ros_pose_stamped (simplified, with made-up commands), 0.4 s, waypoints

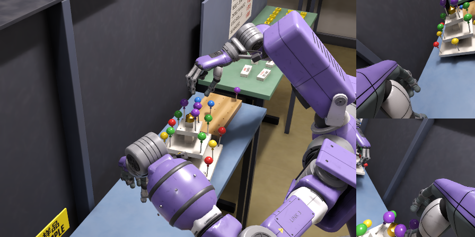R 505 -41 290, 19 29 -94, 73 60 33, 33, tips 15 23 125, 24 71 125, 7 71 125, -10 40 66. L 489 360 216, 0 0 -100, -77 64 0, 42, tips 15 -18 124, 24 -75 126, 6 -75 126, -10 -41 66. Camera 50 1063 980, 36 -75 -55, -90 -44 2
right_pose: {position: {x: 0.5054, y: -0.0411, z: 0.2898}, orientation: {x: 0.414, y: 0.893, z: 0.172, w: 0.025}}
right_gripper: {position: 0.0328}
right_thumb: {thumb_x: 0.0150, thumb_y: 0.0230, thumb_z: 0.1246}
right_index: {index_x: 0.0242, index_y: 0.0710, index_z: 0.1253}
right_middle: {middle_x: 0.0067, middle_y: 0.0706, middle_z: 0.1252}
right_ring: {ring_x: -0.0098, ring_y: 0.0404, ring_z: 0.0660}
left_pose: {position: {x: 0.4894, y: 0.3595, z: 0.2158}, orientation: {x: 0.423, y: -0.906, z: 0.000, w: 0.001}}
left_gripper: {position: 0.0417}
left_thumb: {thumb_x: 0.0149, thumb_y: -0.0183, thumb_z: 0.1244}
left_index: {index_x: 0.0237, index_y: -0.0752, index_z: 0.1256}
left_middle: {middle_x: 0.0060, middle_y: -0.0749, middle_z: 0.1255}
left_ring: {ring_x: -0.0099, ring_y: -0.0406, ring_z: 0.0656}

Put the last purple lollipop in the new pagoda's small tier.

right_pose: {position: {x: 0.5135, y: -0.0291, z: 0.2648}, orientation: {x: 0.415, y: 0.893, z: 0.172, w: 0.023}}
right_gripper: {position: 0.0330}
right_thumb: {thumb_x: 0.0153, thumb_y: 0.0235, thumb_z: 0.1246}
right_middle: {middle_x: 0.0067, middle_y: 0.0707, middle_z: 0.1251}
right_ring: {ring_x: -0.0098, ring_y: 0.0406, ring_z: 0.0653}
left_pose: {position: {x: 0.4894, y: 0.3600, z: 0.2156}, orientation: {x: 0.423, y: -0.906, z: 0.000, w: 0.001}}
left_gripper: {position: 0.0422}
left_thumb: {thumb_x: 0.0148, thumb_y: -0.0179, thumb_z: 0.1245}
left_index: {index_x: 0.0238, index_y: -0.0756, index_z: 0.1255}
left_middle: {middle_x: 0.0059, middle_y: -0.0749, middle_z: 0.1255}
left_ring: {ring_x: -0.0099, ring_y: -0.0410, ring_z: 0.0654}
